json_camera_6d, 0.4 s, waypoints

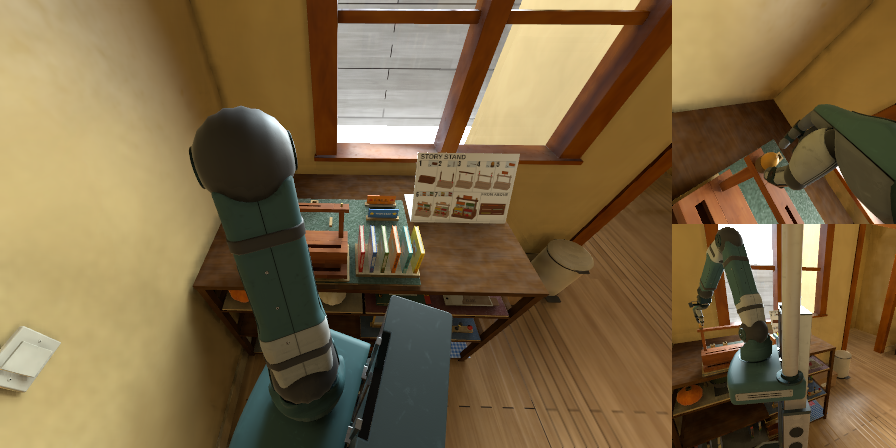R -251 -93 820, -1 61 79, -37 -74 57, 20, tips 15 22 125, 15 71 125, 6 44 74. Base. Head -70 47. Camera 843, 0 -68 -73
{"arm": {"position": [-0.251, -0.093, 0.820], "rotation": [-0.929, 0.288, -0.232, -0.369, -0.737, 0.566], "gripper": 0.020, "thumb": [0.015, 0.022, 0.125], "index": [0.015, 0.071, 0.125], "middle": [0.006, 0.044, 0.074]}, "base": [0.000, 0.000, 0.000], "head": [-1.220, 0.820]}

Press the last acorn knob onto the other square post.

{"arm": {"position": [-0.184, -0.132, 0.825], "rotation": [-0.964, 0.216, -0.156, -0.261, -0.644, 0.719], "gripper": 0.021, "thumb": [0.015, 0.021, 0.125], "index": [0.015, 0.072, 0.125], "middle": [0.006, 0.044, 0.074]}, "base": [0.000, 0.000, 0.000], "head": [-1.220, 0.820]}
